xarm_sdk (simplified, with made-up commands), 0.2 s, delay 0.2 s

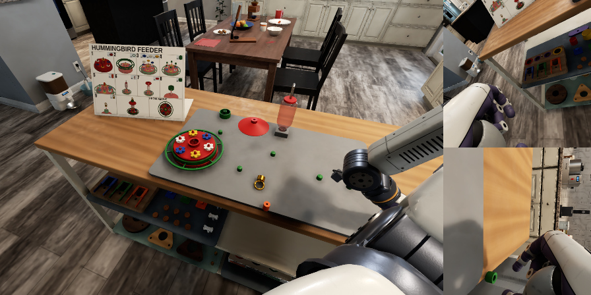R 45 -512 54, -66 25 -71, -35 -94 0, 16, tips 15 25 124, 16 68 126, 6 43 74, -10 41 66, -21 40 59. L 450 341 76, 8 -4 -100, -90 42 -9, 23, tips 17 -20 106, 16 -73 108, 6 -44 74, -10 -40 66, -21 -39 59. Base. Head -33 44. Camera 119 -44 547, 61 -39 -69, -54 -84 0
right.set_servo_cartesian([44.9, -512.3, 53.5, -179.7, 45.0, -20.0])
right.set_gripper_position(139)
right.move_thumb(15.3, 25.1, 124.4)
right.move_index(15.7, 68.3, 125.6)
right.move_middle(6.3, 43.3, 74.1)
right.move_ring(-9.9, 40.6, 66.2)
right.move_little(-21.2, 39.6, 59.1)
left.set_servo_cartesian([449.9, 340.7, 76.0, -174.9, 0.0, -115.0])
left.set_gripper_position(205)
left.move_thumb(16.7, -20.2, 106.4)
left.move_index(16.5, -73.3, 107.7)
left.move_middle(6.4, -43.6, 73.8)
left.move_ring(-9.6, -39.8, 65.7)
left.move_little(-21.1, -39.2, 59.3)
base.move(0.0, 0.0, 0.0)
head.move(-32.8, 43.6)

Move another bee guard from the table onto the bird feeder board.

right.set_servo_cartesian([33.5, -510.5, 15.4, -179.7, 45.0, -19.9])
right.set_gripper_position(138)
right.move_thumb(15.3, 24.5, 124.4)
right.move_index(15.6, 67.9, 125.6)
right.move_middle(6.1, 43.5, 73.9)
right.move_ring(-9.9, 40.8, 65.5)
right.move_little(-21.8, 39.7, 58.7)
left.set_servo_cartesian([449.8, 340.6, 76.0, -174.9, 0.0, -115.0])
left.set_gripper_position(206)
left.move_thumb(17.0, -20.2, 106.4)
left.move_index(16.4, -73.2, 107.6)
left.move_middle(6.4, -43.6, 73.9)
left.move_little(-21.0, -39.4, 59.1)
